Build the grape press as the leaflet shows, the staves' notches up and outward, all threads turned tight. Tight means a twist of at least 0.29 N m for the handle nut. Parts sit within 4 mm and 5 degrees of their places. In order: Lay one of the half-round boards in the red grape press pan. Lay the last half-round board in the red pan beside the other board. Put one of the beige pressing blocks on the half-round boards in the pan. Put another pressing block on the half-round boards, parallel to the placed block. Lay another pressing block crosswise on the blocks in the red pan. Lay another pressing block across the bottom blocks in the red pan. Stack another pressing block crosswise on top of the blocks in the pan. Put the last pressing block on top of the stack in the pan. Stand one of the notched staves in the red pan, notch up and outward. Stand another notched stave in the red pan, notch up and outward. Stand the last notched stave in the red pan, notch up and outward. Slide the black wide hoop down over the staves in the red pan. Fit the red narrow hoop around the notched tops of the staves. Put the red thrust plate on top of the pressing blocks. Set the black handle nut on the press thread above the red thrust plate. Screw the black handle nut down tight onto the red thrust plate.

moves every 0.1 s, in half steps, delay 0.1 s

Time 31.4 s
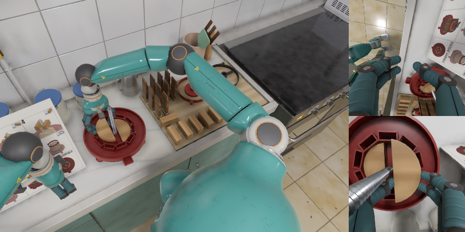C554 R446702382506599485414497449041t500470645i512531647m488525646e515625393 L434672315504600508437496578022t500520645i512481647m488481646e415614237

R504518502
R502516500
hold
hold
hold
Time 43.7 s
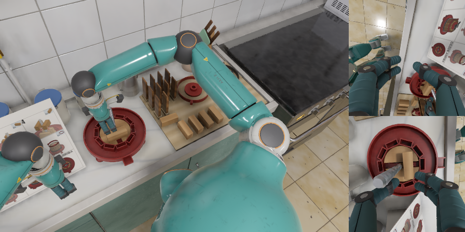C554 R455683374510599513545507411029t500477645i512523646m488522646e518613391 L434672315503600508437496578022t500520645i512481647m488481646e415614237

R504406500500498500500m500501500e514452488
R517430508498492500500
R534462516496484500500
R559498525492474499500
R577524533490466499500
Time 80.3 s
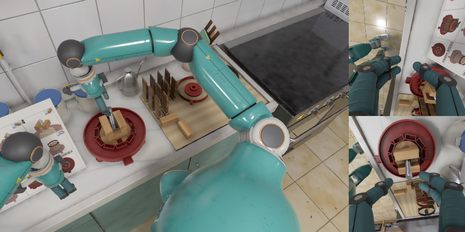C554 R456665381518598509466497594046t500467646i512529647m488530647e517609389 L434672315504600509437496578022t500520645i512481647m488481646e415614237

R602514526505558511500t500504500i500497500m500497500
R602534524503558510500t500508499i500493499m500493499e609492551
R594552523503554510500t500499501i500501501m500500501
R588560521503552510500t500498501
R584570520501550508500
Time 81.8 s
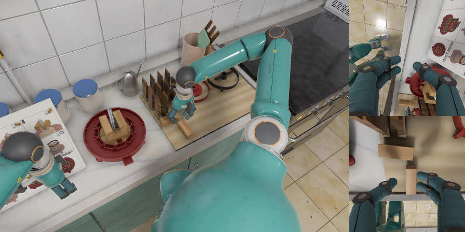C554 R522707397501600501583499556037t500472646i512526647m488526647e588617408 L434672315504600508437496578022t500520645i512481647m488481646e415613237

hold
hold
hold
R502512498
R504528497
R504534497
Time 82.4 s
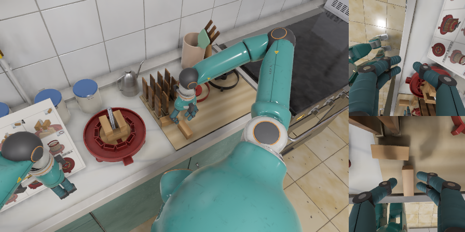C554 R524709397500600500585500552037t500472646i512526647m488526647e590618408 L434672315503600508437496578022t500520645i512481647m488481646e415613237

R502532500
R500528500
R500522500
R500512500
R500504500
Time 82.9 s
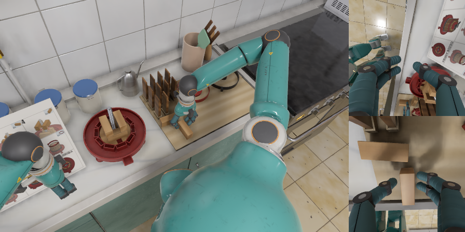C554 R525717397500600500585500552037t500472646i512526647m488526647e588621409 L434672315503600508437496578022t500520645i512481647m488481646e415613237

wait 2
Rt500505500i500495500m500495500
hold
Rt500505500i500495500m500495500
Rt500505500i500495500m500495500
Rt500505500i500495500m500495500
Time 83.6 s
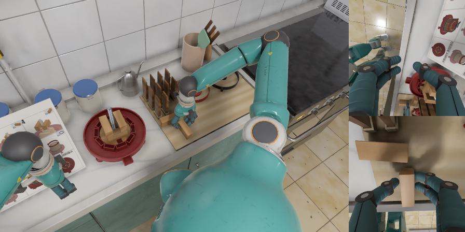C554 R525718397500600500585500552028t500477646i512522647m488522647e588622409 L434672315503600508437496578022t500520645i512481647m488481646e415613237

Rt500501500i500499500m500499500
Rt500510496i500493497m500492497
Rt500520491i500485494m500485494
Rt500527487i500480492m500479492
Rm500480492
R500490500i500480492m500479492
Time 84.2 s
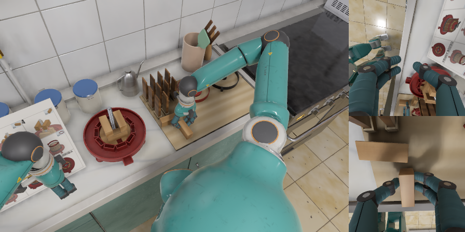C554 R525718397500600500585500552022t500480645i512520646m488520646e588622409 L434672315503600508437496578022t500520645i512481647m488481646e415613237

R500472500
R494460499500498500500
R486460500500492500500
R468456500500482500500
R446444499500470500500e459476503
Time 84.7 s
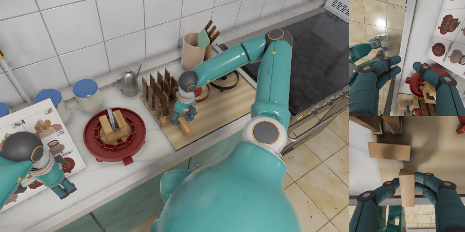C554 R524712397500600500585500553022t500481645i512520646m488519646e589619409 L434672315503600508437496578022t500520645i512481647m488481646e415613237

R430432500500462500500e445476505
R421426501500458500500e439478505
R422426499500456498500e437478502
R419420500500456500500
R420426498500456500500
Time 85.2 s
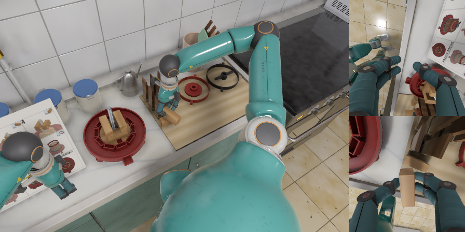C554 R507696397500600500564500577022t500481645i512520646m488519646e576613410 L434673315504600508437496578022t500520645i512481647m488481646e415614237

R421428501500456500500
R419424500500454500500
R419424500500454500500
R418428496500454502500
R412434491502452502500e421480474
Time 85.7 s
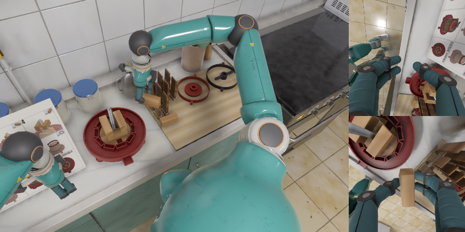C554 R483673397501600500523500597022t500481645i512520646m488519646e557608407 L434672315503600508437496578022t500520645i512481647m488481646e415614237

R409448483502448500500e411484467
R402462474502444500500
R405482466500446500500
R412498463500450500500
R431520470500458502500
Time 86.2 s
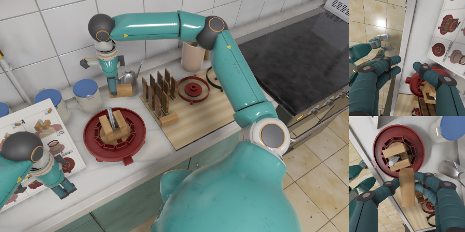C554 R461660393501600500480500598022t500481645i512520646m488519646e532606398 L434672315503600508437496578022t500520645i512481647m488481646e415613237

R456546481502474502500
R479562491500488502500
R494564497
R500556500
R500544500
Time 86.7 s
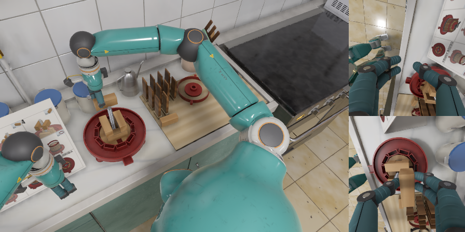C554 R447672387501600500454501589022t500481645i512520646m488519646e522614395 L434672315503600508437496578022t500520645i512481647m488481646e415613237

R500528500
R500512500
hold
R502500500
hold
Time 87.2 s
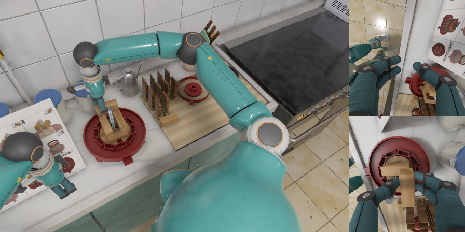C554 R447679387500600500454500589022t500481645i512520646m488519646e522617396 L434672315503600508437496578022t500520645i512481647m488481646e415613237

hold
R502512498502500500500
R505524495504498500500e502500502
R507528495
R504522497502498500500
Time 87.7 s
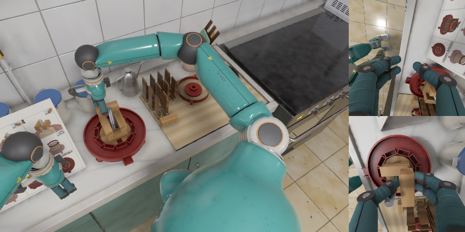C554 R448682387500600501454499589022t500481645i512520646m488519646e522617396 L434672315504600508437496578022t500520645i512481647m488481646e415614237

R502518496502498500500
R502514498
R500508498500498500500
R500502500
hold
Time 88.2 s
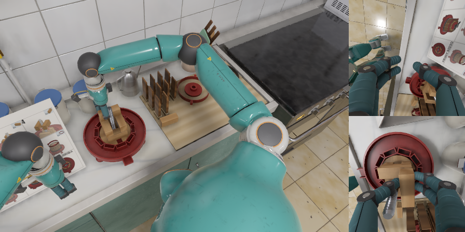C554 R449686386500600502452498588022t500481645i512520646m488519646e522619397 L434672315503600509437495578022t500520645i512481647m488481646e415613237

hold
Rt500513495i500489496m500489496
Rt500501500i500499500m500499500
Rt500499500i500501500m500501500
Rt500498500i500503500m500503500
Rt500498500
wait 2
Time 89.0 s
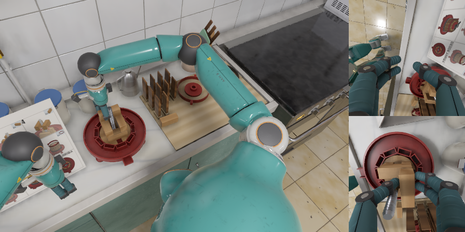C554 R449686386500600502452498588029t500477645i512523646m488523647e522619397 L434672315503600508437496578022t500520645i512481647m488481646e415614237

Rt500499500m500501500
R500488500t500498500
R500470500i500501500
R500446500
R500424500
R502416500500502500500
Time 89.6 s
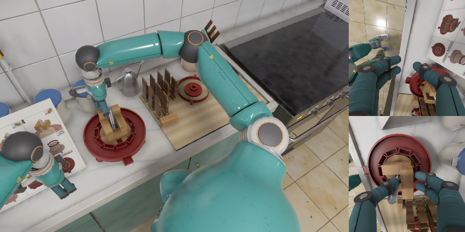C554 R449678386500600502452498588031t500475645i512524646m488524647e523616397 L434672315503600508437496578022t500520645i512481647m488481646e415614237

R506424501500506500500
R513448506500518500500
R523476509500534502500
R535500510500548504500e540484519
R545510513500558504500e550484522
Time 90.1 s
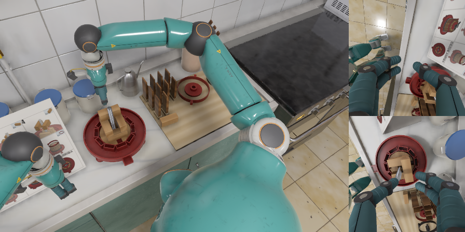C554 R452664387499600502465497594032t500475645i512524646m488524647e526608396 L434672315504600508437496578022t500520645i512481647m488481646e415614237

R548514516498564504500
R548516516497568506500
R548518516497568506500
R548516516497568506500
R546516516496568503500
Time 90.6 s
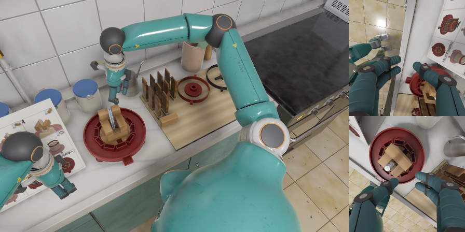C554 R465668391495600503529498596032t500475645i512524646m488524647e541606402 L434672315504600508437496578022t500520645i512481647m488481646e415614237

R549516514496568503500e551494512
R549516514495568505500e553494510
R548516516495568505500e553494508
R548516516493568505500e554494506
R546516516493568505500
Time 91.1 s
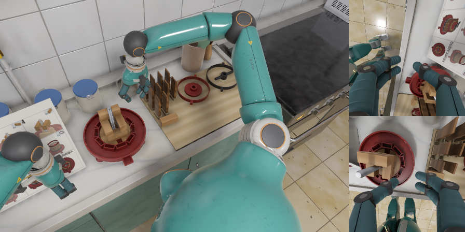C554 R479672395492600504580504559032t500475645i512524646m488524647e555604406 L434672315503600509437496578022t500520645i512481647m488481646e415613237

R546516516493566505500
R548516516493566505500
R548516516493568505500
R548516516493568505500
R548516516491568505500
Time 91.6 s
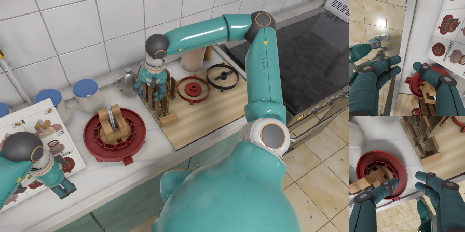C554 R492676400489599504599511500032t500475645i512524646m488524647e570605407 L434672315503600509437496578022t500520645i512481647m488481646e415614237

R548516516491566507500
R546516516491566507500e555506495
R549516514491566507500e554504490
R548516516489566505500
R548516516489566507500
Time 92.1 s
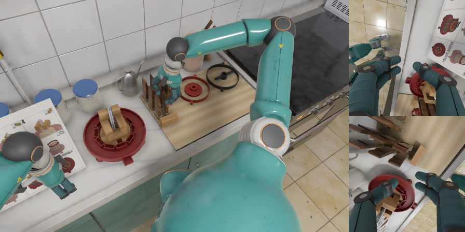C554 R505681403485599505580515442032t500475645i512524646m488524647e585607406 L434672315503600509437495578022t500520645i512481647m488481646e415614237

R544520515489562505500
R539522513491554505500
R527538507494540503500
R515562506496522502500
R506580503498510502500
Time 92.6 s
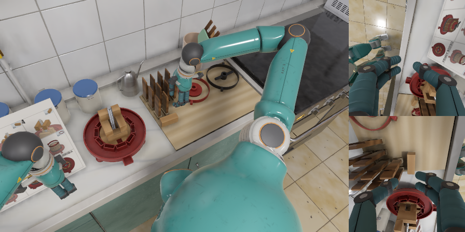C554 R515689407483598505543512410032t500475645i512524646m488524647e597611403 L434672315503600508437496578022t500520645i512481647m488481646e415613237

R502590500
R500580500e472512515
R500560500
R498534500
R500514500
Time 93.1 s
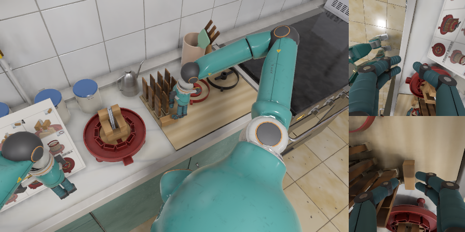C554 R515707407482598505541512409032t500475645i512524646m488524647e592615407 L434673315504600508437496578022t500520645i512481647m488481646e415614237

hold
hold
hold
R500514500t500497500i500502500m500503500
R502528500
R502536500i500502500
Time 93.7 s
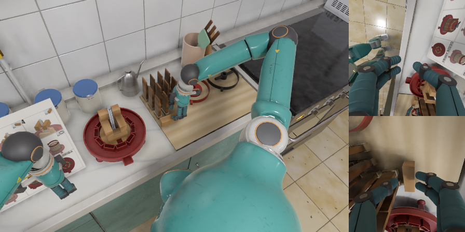C554 R515709407482598505541512409032t500475645i512524646m488524647e591616407 L434672315503600508437496578022t500520645i512481647m488481646e415614237

R500532500
R500528500
R500522500
R500512500
R500504500
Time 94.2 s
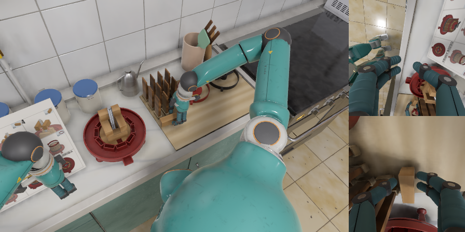C554 R515718407482598505541512409037t500472645i512526647m488527647e588619409 L434672315503600508437496578022t500520645i512481647m488481646e415614237

hold
hold
Rt500504500i500496500m500496500
Ri500495500m500495500
Rt500504500i500495500m500495500
Rt500504500i500495500m500495500
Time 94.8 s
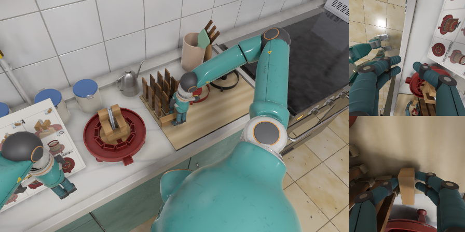C554 R515719407482598505541512409032t500475645i512524647m488524647e587619409 L434672315503600508437496578022t500520645i512481647m488481646e415614237

Rt500504500i500495500m500495500
Rt500499500i500495500m500495500
Rt500505499i500496499m500496499
Rt500516494i500490496m500489496
Rt500526489i500484493m500483493
Rt500526488i500481492m500481492
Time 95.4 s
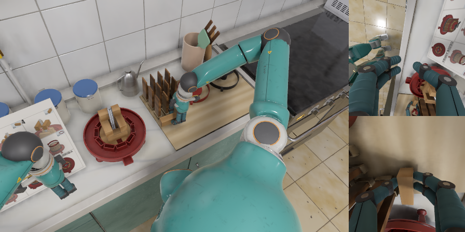C554 R515719407482598505541512409024t500478645i512519647m488519647e587619409 L434672315503600508437496578022t500520645i512481647m488481646e415614237

R500496500t500526489i500480492m500480492
R500482500t500525489
R500462500
R500438498
R500422498
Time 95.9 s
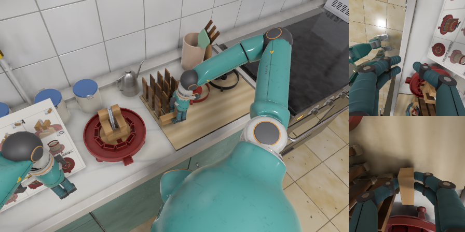C554 R515715407482598505541512410022t500480645i512519646m488519647e589618408 L434672315503600508437496578022t500520645i512481647m488481646e415614237

R491412491
R476412479e499472494
R458426465e470470500
R442444451500498498500e445472507
R431458441e426474511
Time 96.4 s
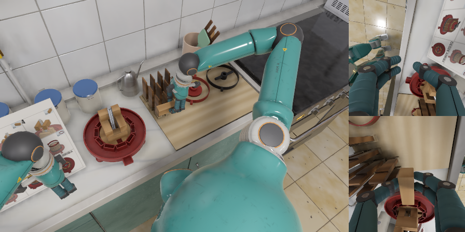C554 R512695404482598505540512409022t500480645i512519646m488519647e591611405 L434672315503600508437495578022t500520645i512481647m488481646e415613237

R425462437498498500500e413474506
R423468438498498500500e409474501
R419468440e408472495
R414476445500498500500
R409480455500496500500
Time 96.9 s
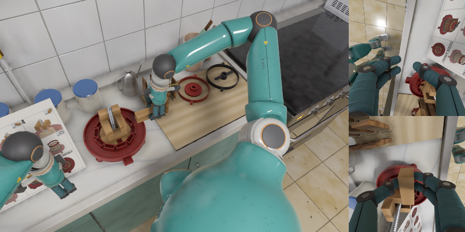C554 R490683386483598505542512410022t500480645i512519646m488519647e568604406 L434672315503600509437495578022t500520645i512481647m488481646e415613237

R409484467
R414490478
R435496486
R459500493500498502500
R480500498
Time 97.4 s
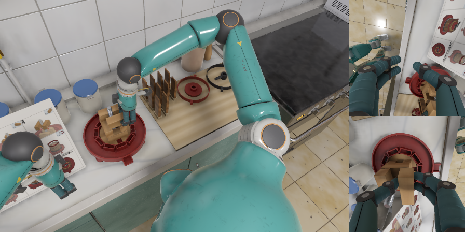C554 R468680378484599505544512411022t500480645i512519646m488519647e544603402 L434672315503600508437496578022t500520645i512481647m488481646e415614237

R494500501
Rm500479491
hold
R500502500
R498512504496500500500
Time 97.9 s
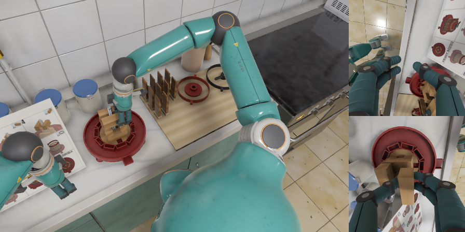C554 R465680378483598505545512411022t500480645i512519646m488519647e542603402 L434672315503600508437496578022t500520645i512481647m488481646e415614237

R497522506492500499500
R497526508492500499500
R497524508494500499500e496512503
R498518504e496504500
R500512500500498500500
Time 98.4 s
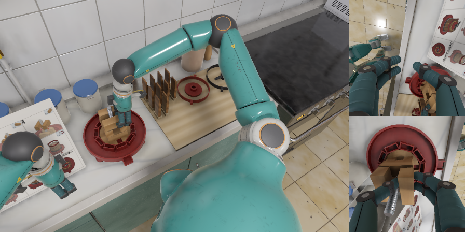C554 R464686379484599499545507411022t500480645i512519646m488519647e542607403 L434672315503600508437496578022t500520645i512481647m488481646e415614237

R500506500
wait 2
Rt500519493i500484494m500484494
Rt500506498i500494498m500494498
Rt500499500i500501500m500501500
Rt500498500i500502500m500502500
Rt500497500i500503500m500503500
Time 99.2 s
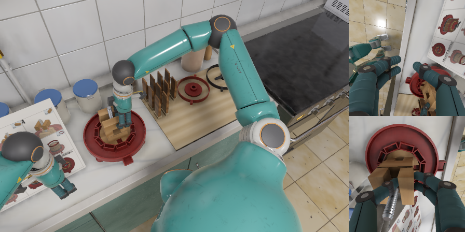C554 R464686379484599499545507411026t500478645i512520647m488521647e541607403 L434672315503600508437496578022t500520645i512481647m488481646e415613237

Rt500498500
R500498500i500501500m500501500
R500488500i500502500m500502500
R500480500
R500476500i500501500
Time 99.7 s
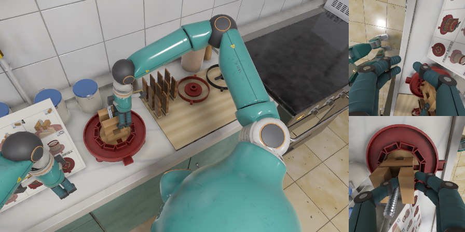C554 R464685379484599499545507411031t500476645i512523647m488523647e542607403 L434672315503600508437496578022t500520645i512481647m488481646e415613237

R500480500
R500488500t500499501
hold
hold
hold
R502484500500498500500t500506500i500495500m500494500
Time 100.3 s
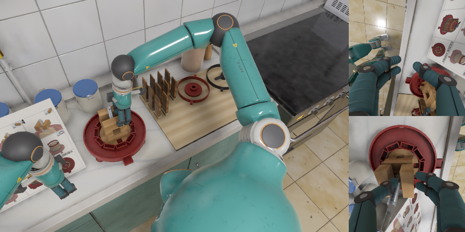C554 R464682379484599499545507411032t500475646i512524647m488524647e543605403 L434672315503600508437496578022t500520645i512481647m488481646e415613237

R506470503500496500500
R515474512502484498500t500506500i500495500m500494500
R525490523504470497500t500502500i500499500m500498500
R538502537509456495500t500506498i500496499m500495498
R549510546511446493500t500502500i500497500m500498500
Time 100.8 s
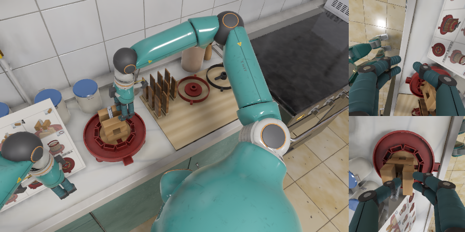C554 R467677382485599499556508417021t500481646i512519647m488518647e546604403 L434672315503600509437496578022t500520645i512481647m488481646e415613237

R554512551509440493500t500504499i500497499m500497499
R556512553509436493500t500506498i500495499m500495499
R554512553509436493500t500499500i500500501m500501500e547510512
R556514553507436491500i500501501m500502501e545506508
R554512551505434491500
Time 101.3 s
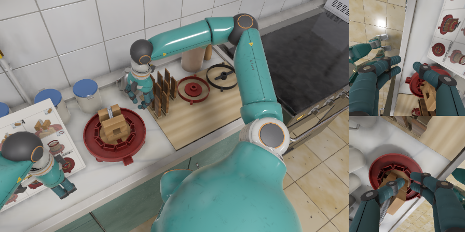C554 R482680395492600500591508460010t500487644i512514646m488514646e559608408 L434672315503600509437495578022t500520645i512481647m488481646e415614237

R554510553505434493500t500498501
R556516553505434493500
R556512553505436493500
R552512551503438492500
R547512546503444492500
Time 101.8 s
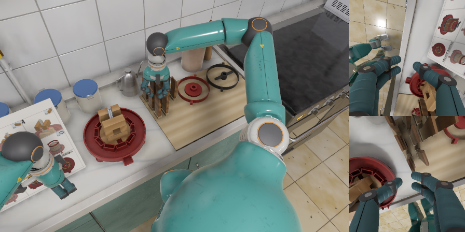C554 R497683409499600501598501519016t500483646i512516647m488516647e571611409 L434672315504600508437496578022t500520645i512481647m488481646e415613237

R534508534503458494500
R523504523500472496500
R511502509500486498500
R504502502
hold
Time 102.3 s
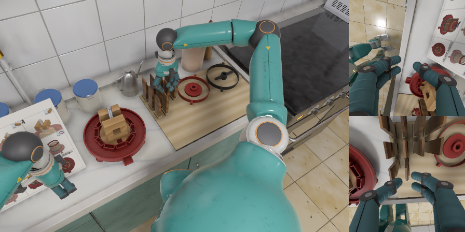C554 R506685417503600502586497551016t500483646i512516647m488516647e577614409 L434672315503600508437496578022t500520645i512481647m488481646e415613237

R500500500
R500502500
R500514502
R498528502
R498536502e490506503
R498534502
